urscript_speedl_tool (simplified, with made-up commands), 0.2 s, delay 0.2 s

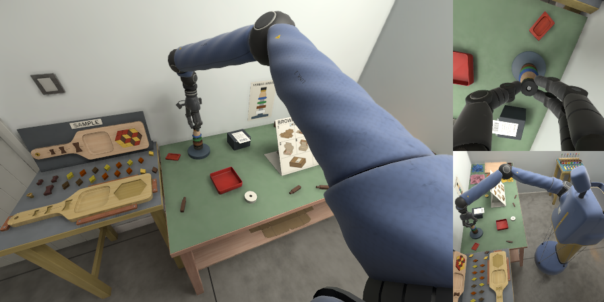R -174 508 846, 1 100 0, -53 0 85, 21, tips 0 -23 176, 15 20 177, -15 20 177. Base. Head -17 39. Camera 700, 0 63 77, 100 0 0

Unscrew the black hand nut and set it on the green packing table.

speedl(in_tool([-0.001, 0.001, -0.002, -0.01, 0.01, -1.92]), a=5)
rq_move(243)
set_thumb([0.000, -0.045, 0.028])
set_index([0.000, 0.036, 0.018])
set_middle([0.000, 0.035, 0.018])
set_base([0.000, 0.000, 0.00])
set_head([0.00, 0.00])
